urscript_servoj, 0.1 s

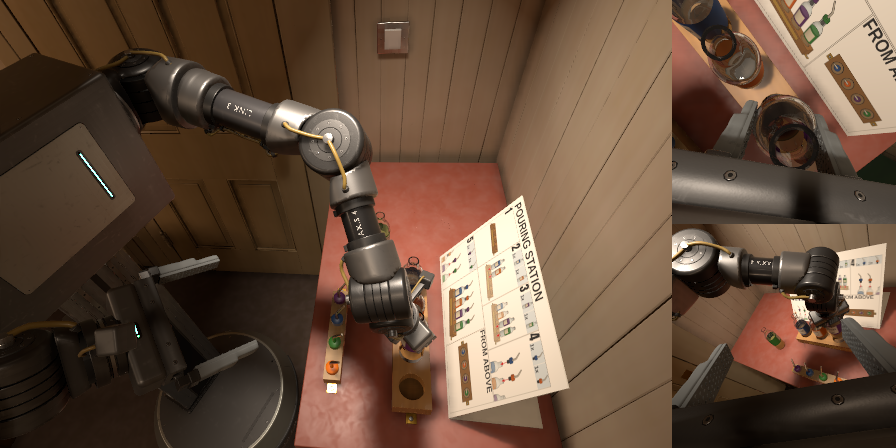R joints 75 30 -51 139 -64 -24 -42, 446 6 514, 37 84 -40, 81 -50 -31, 110. L joints 87 8 -126 65 -68 -6 35, 628 241 157, 16 34 -93, 90 -43 0, 53. Torso joints 920. Base. Camera 709 -110 944, -37 52 -77, 87 49 -8
servoj([1.3135, 0.5288, -0.8983, 2.4215, -1.1256, -0.4189, -0.7387]) # right
rq_move(0) # right
servoj([1.5189, 0.1435, -2.1932, 1.1336, -1.1913, -0.1079, 0.6099]) # left
rq_move(133) # left
set_torso([0.920])
set_base([0.000, 0.000, 0.0000])

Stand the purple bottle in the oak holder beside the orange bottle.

servoj([1.3137, 0.5303, -0.8975, 2.4239, -1.1252, -0.4184, -0.7376]) # right
servoj([1.5108, 0.1457, -2.1962, 1.1329, -1.1834, -0.1191, 0.6059]) # left
rq_move(158) # left
set_base([0.000, 0.000, 0.0001])
